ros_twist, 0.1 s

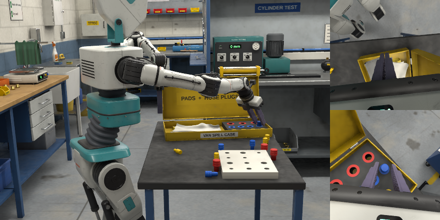R 752 -195 54, 56 10 -82, 18 -98 0, 37. L 310 45 125, 0 0 -100, 49 87 0, 3. Base. Camera -621 -1687 576, 47 85 -22, 87 -49 -3

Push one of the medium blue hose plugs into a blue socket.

right_twist: {linear: {x: -0.047, y: -0.035, z: 0.107}, angular: {x: 0.00, y: 0.00, z: 0.00}}
right_gripper: {position: 0.037}
left_twist: {linear: {x: 0.000, y: 0.000, z: 0.000}, angular: {x: 0.00, y: 0.00, z: 0.00}}
left_gripper: {position: 0.006}
cmd_vel: {linear: {x: 0.000, y: 0.000}, angular: {z: 0.00}}
